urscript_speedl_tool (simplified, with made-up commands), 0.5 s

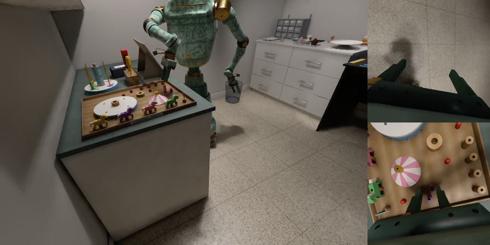R -137 338 990, -33 93 -15, -43 -1 90, 34. L 476 695 1537, 41 89 -22, 15 -31 -94, 110. Base. Camera 1233, -4 55 83, 100 6 0

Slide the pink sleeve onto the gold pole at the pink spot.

right: speedl(in_tool([-0.030, 0.014, 0.082, 0.00, 0.00, -0.01]), a=5)
right: rq_move(162)
left: speedl(in_tool([0.000, 0.000, 0.000, 0.00, 0.00, 0.00]), a=5)
left: rq_move(0)
set_base([0.000, 0.000, 0.000])
